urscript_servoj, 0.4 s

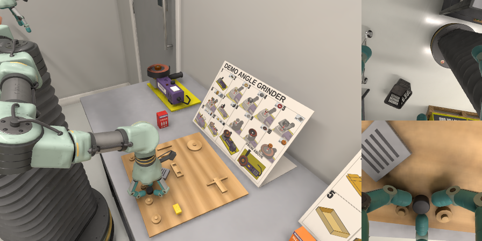R joints 92 142 -115 108 -122 81 -78, -28 -625 13, 0 0 -100, -92 -38 0, 30, tips 0 -23 133, 20 11 132, -20 12 132. L joints 114 48 -83 115 -113 133 -67, 392 226 338, 0 0 -100, 0 -100 0, 142, tips 0 82 147, 71 -41 147, -71 -41 147. Torso joints 404. Base. Camera -439 -868 663, 75 25 -61, 31 -95 0
servoj([1.6063, 2.4799, -2.0003, 1.8844, -2.1356, 1.4116, -1.3539]) # right
rq_move(201) # right
set_thumb([0.000, -0.023, 0.133]) # right
set_index([0.020, 0.011, 0.132]) # right
set_middle([-0.020, 0.012, 0.132]) # right
servoj([1.9905, 0.8453, -1.4471, 2.0132, -1.9691, 2.3160, -1.1755]) # left
rq_move(0) # left
set_thumb([0.000, 0.082, 0.147]) # left
set_index([0.071, -0.041, 0.147]) # left
set_middle([-0.071, -0.041, 0.147]) # left
set_torso([0.404])
set_base([0.000, 0.000, 0.0000])

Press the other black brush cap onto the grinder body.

servoj([1.6063, 2.4806, -1.9997, 1.8854, -2.1357, 1.4119, -1.3539]) # right
rq_move(227) # right
set_thumb([0.000, -0.015, 0.133]) # right
set_index([0.013, 0.008, 0.132]) # right
set_middle([-0.013, 0.008, 0.132]) # right
set_base([0.000, 0.000, -0.0003])
